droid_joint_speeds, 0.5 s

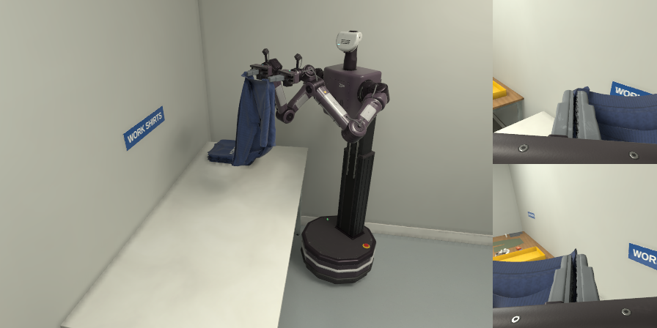R joints 49 3 -2 113 -37 -65 39, 643 -124 1511, 97 24 1, 24 -97 0, 4. L joints 66 21 -46 113 10 -78 39, 623 42 1511, 100 -7 2, -7 -100 0, 3. Torso joints 874. Base. Camera 1552 1328 1909, -46 -76 -47, -84 53 -4

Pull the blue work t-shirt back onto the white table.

[-0.19, 0.06, -0.06, -0.03, 0.07, 0.06, -0.02, 0.98, -0.20, 0.03, -0.02, -0.01, 0.02, 0.05, 0.03, 1.00, 0.000, 0.000, 0.000, 0.000]
